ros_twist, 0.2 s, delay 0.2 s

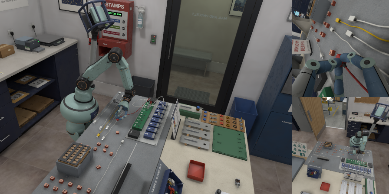R 342 -132 939, -5 -87 -50, 3 50 -87, 5, tips 0 -5 142, 14 0 145, -12 2 146. Base. Camera 885 -1425 2023, -21 82 -53, 95 30 8

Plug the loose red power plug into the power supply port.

twist: {linear: {x: -0.003, y: 0.027, z: 0.051}, angular: {x: 0.00, y: 0.00, z: 0.00}}
gripper: {position: 0.015}
thumb: {thumb_x: 0.000, thumb_y: 0.000, thumb_z: 0.000}
index: {index_x: 0.000, index_y: 0.000, index_z: 0.000}
middle: {middle_x: 0.000, middle_y: 0.000, middle_z: 0.000}
cmd_vel: {linear: {x: 0.000, y: 0.000}, angular: {z: 0.00}}
